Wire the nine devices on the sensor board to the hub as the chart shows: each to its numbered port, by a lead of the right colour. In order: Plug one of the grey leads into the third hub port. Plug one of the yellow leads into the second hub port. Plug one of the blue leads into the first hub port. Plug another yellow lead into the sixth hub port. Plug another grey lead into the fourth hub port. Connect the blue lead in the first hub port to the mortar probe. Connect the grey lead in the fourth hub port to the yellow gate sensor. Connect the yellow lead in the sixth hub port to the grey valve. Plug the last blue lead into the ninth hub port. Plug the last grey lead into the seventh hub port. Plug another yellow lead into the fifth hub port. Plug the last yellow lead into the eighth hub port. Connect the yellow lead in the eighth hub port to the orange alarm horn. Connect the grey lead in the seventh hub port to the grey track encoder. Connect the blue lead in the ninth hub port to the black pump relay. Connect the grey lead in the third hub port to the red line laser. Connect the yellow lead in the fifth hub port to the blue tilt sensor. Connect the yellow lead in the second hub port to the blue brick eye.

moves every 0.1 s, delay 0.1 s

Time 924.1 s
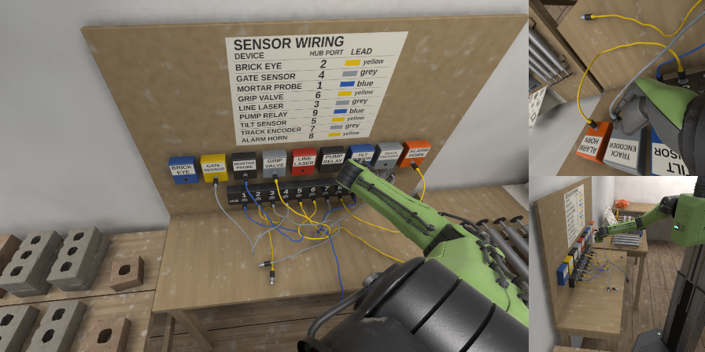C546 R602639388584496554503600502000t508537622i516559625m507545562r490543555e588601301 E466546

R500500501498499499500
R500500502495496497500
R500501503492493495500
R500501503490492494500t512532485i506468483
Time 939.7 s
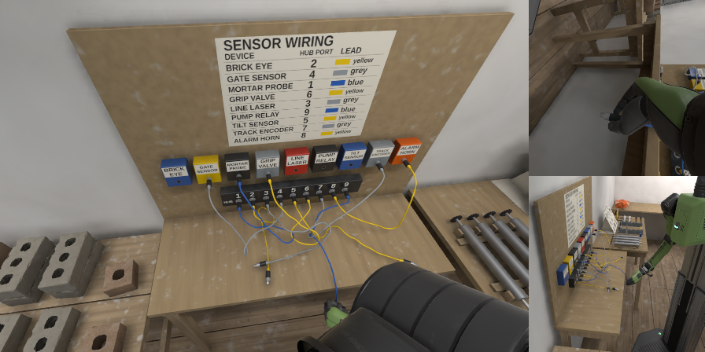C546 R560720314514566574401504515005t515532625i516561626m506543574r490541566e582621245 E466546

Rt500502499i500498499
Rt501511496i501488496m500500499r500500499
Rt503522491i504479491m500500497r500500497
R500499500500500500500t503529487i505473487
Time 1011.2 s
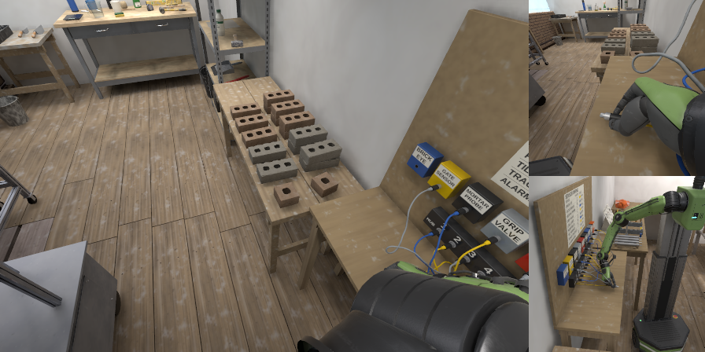C546 R593690320447583486484506599003t516535623i516561624m507545563r490543556e609589268 E466546

hold
hold
hold
R492498499499499500500
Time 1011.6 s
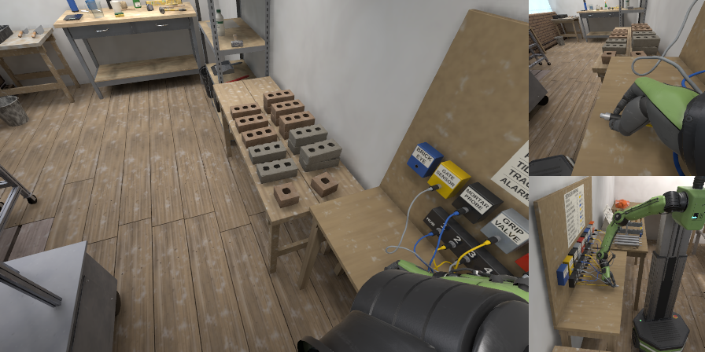C546 R593689320446583486484507598003t515535623i516561625m507545562r490543556e609589269 E466546

R485496498497497500500t501513496i502487496
R481494499496497500500
R478493499496497500500t501514496
R474492500496496500500i502486495
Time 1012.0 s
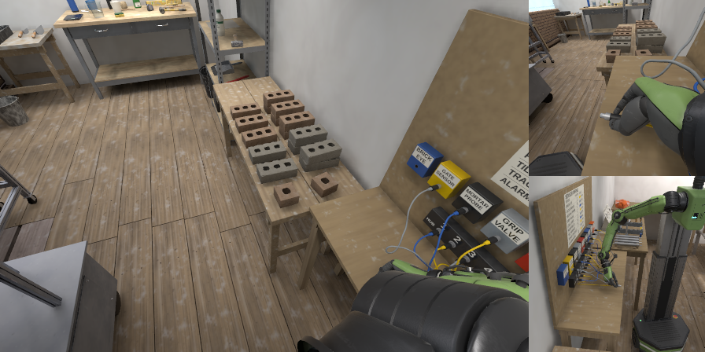C546 R588688319447582481481510598002t515535623i516561625m507545562r490543556e611585270 E466546

R472491501496495499500
R466490504496494496500t502517494i503482493
R462489506496494493500t502521492i504478491
R461489509497495491500t503524490i505475489
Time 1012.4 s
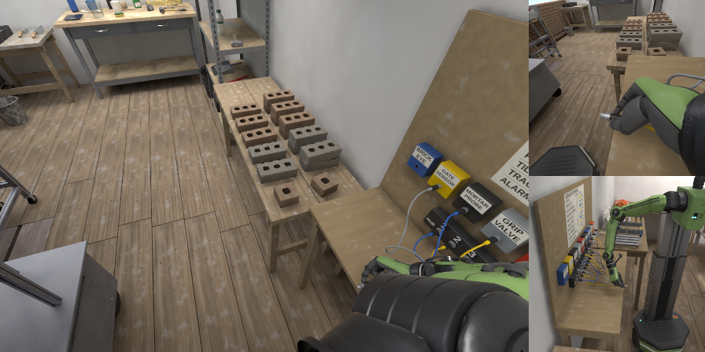C546 R576685320451582472474517595002t515536624i516561625m507545562r490543556e612579277 E466546

R463490512499498489500t503527488i505472487
R470491512501502488500t504530485i506470485
R477492512503505488500t504532484i506469484
R484492511504508488500
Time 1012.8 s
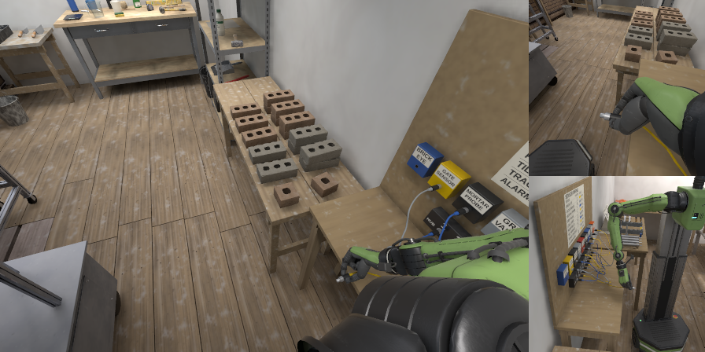C546 R561681324465589469475523594001t515536623i516560625m507545562r490543556e611571288 E466546

R488491511505511489500
R491489512506513489500
R494487512507513490500
R496485512507514491500
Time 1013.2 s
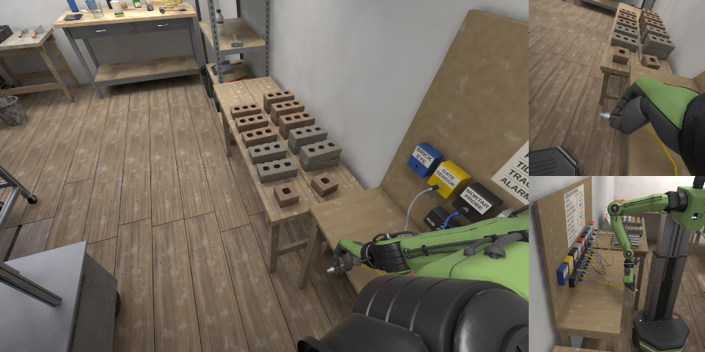C546 R555677329477595480493519598001t516537623i516560625m507545562r490543556e609569293 E466546

R498483510507515492500
R500481509508515492500t504528487i505471486
R501480509508515493500t504531484i506468483
R502478509508515495500
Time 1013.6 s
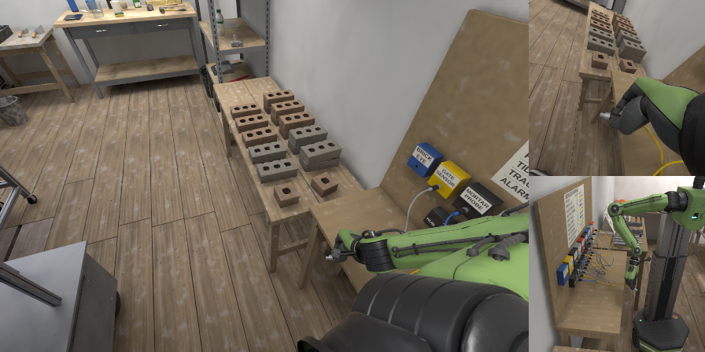C546 R555669335488599497520506598001t516537623i516560625m507545562r490543556e609572292 E466546

R503477508508516495500
R504477507508516496500
R505477506508516497500
R505476506509516497500
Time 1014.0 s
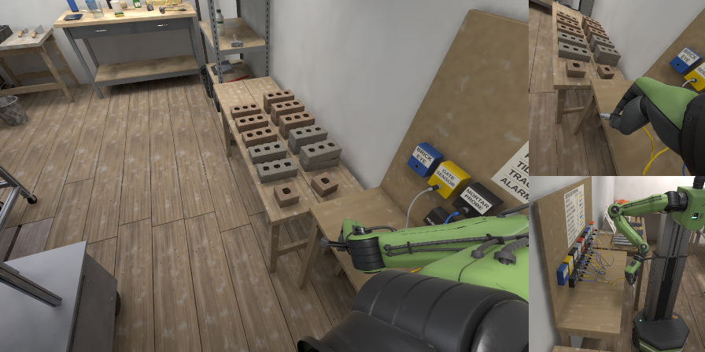C546 R556660339494599509540494591001t516537623i516560625m507545562r490543556e608572293 E466546

R505476506509516497500
R505475507509515498500
R506475506509515498500
R505477506508514498500
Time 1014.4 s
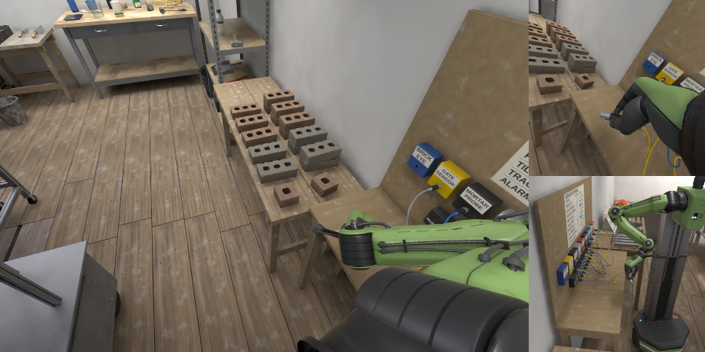C546 R559649342501597522560482578001t516537623i516560625m507545562r490543556e607577292 E466546

R505480505507513499500
R504483503506511500500
R504486502505508500500t504528487i506471486
R502492501503505500500t503520492i504478491r500501499
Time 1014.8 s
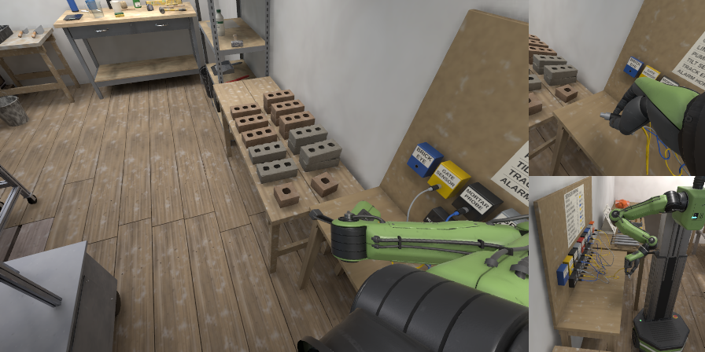C546 R561641344507595532573473562001t516537623i516560625m507545562r490543556e606582291 E466546

R501497501t502512496i503486495m500501499
R500499500500500499500
hold
R500500500t501514495i501486495m500499501
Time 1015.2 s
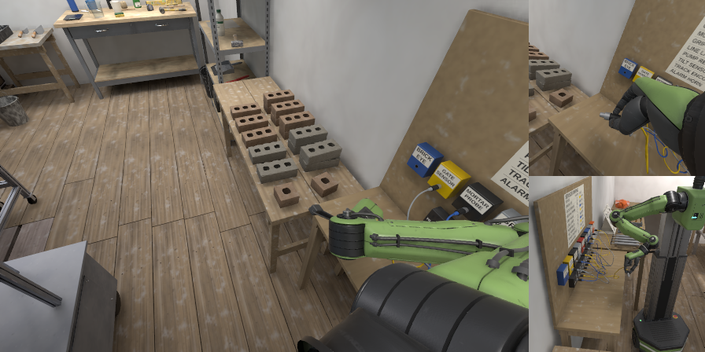C546 R561639344509594534576472558002t516536624i517561625m507546562r490544555e606582291 E466546

hold
hold
hold
B503500495
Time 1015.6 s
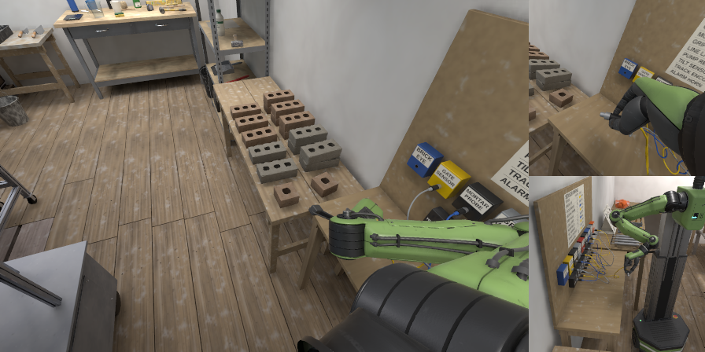C546 R562639345509594534576471559002t516536624i516561625m507545562r490544555e606582291 E466546

B508500484
B515500469
R500501501 B521499456
R500501501 B527499445
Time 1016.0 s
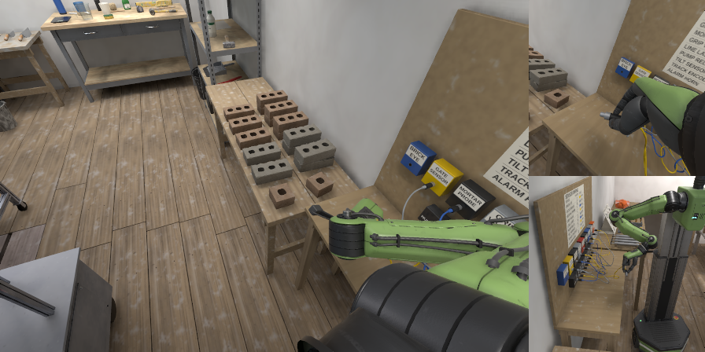C545 R562639345509594534576471559002t516536624i516561625m507545562r490544555e605582292 E466546

R500500500 B531498437
R500500500500501500500 B534498430
B535498427
B536497427
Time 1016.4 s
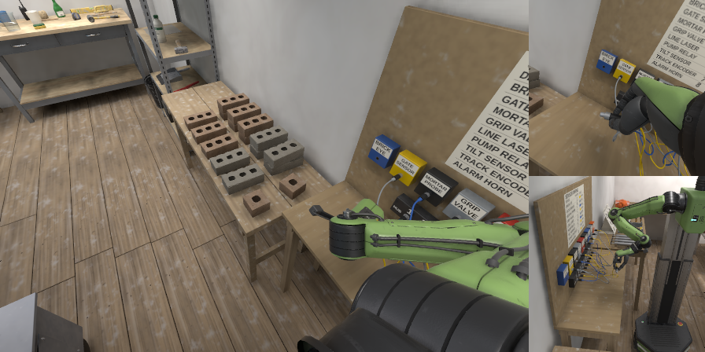C546 R562639344510594534576471558002t516536624i516561625m507545562r490544555e606582291 E466546

B535497428
B533498434
B528498443
B524499451
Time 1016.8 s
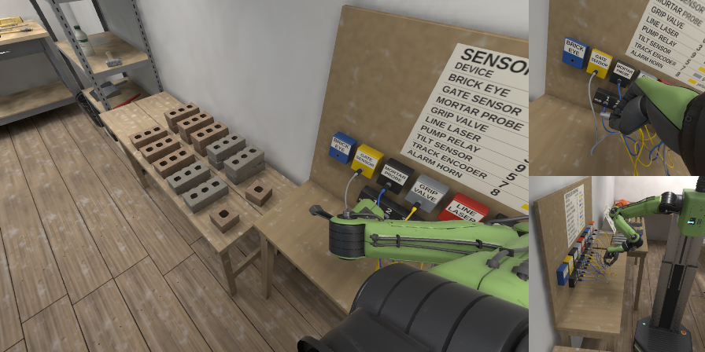C546 R562639344510594534576471558002t516536624i516561625m507545562r490544555e606582291 E466546

B518499463
R500499499 B512499476
B505499489
R499499499500499500500
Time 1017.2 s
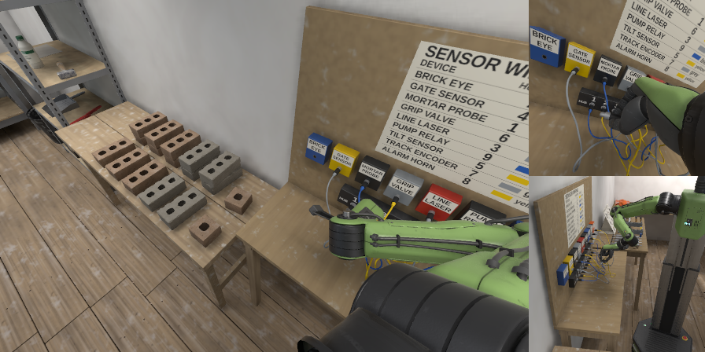C546 R562639344510594534576471558002t516536624i516561625m507545562r490544555e606582291 E466546

hold
hold
hold
hold
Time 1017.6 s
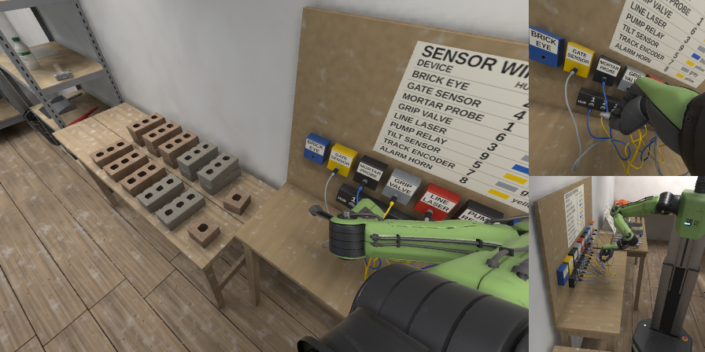C546 R562639344509594534576472559002t516536624i516561625m507545562r490544555e606582292 E466546

R496498504502502503500 B500500500
R491496507504504507500
R488495510506506510500
R486494513508507512500
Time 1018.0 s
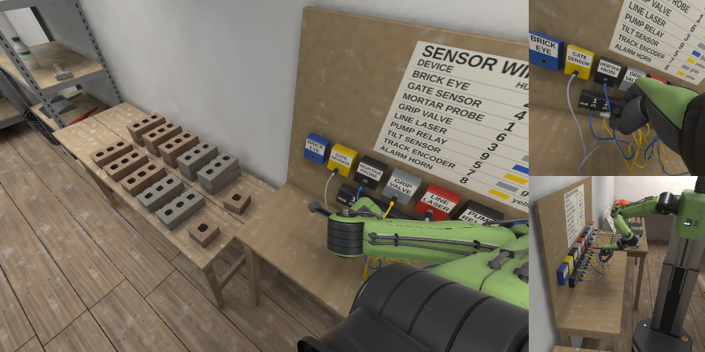C546 R560638346506593536579474556002t516536624i516561625m507545562r490544555e605584291 E466546

R485494515508508513500
R485494515508509514500t501517493i503482493r500499501
R485494515508509514500t501521491i504479491
R486495514508509514500t502524490i505476489
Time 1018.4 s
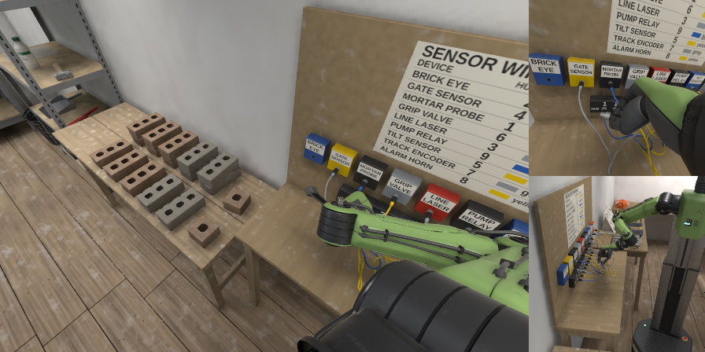C546 R552635353491587548590486541002t516536624i516560625m507545562r490543556e599596290 E466546

R487496513507510514500t502527488i505473487
R487497514506510514500t502525489i505474488
R487497515506510514500t501518493i503482493m500501499r500501499
R487497515506511514500t501513495i502486495
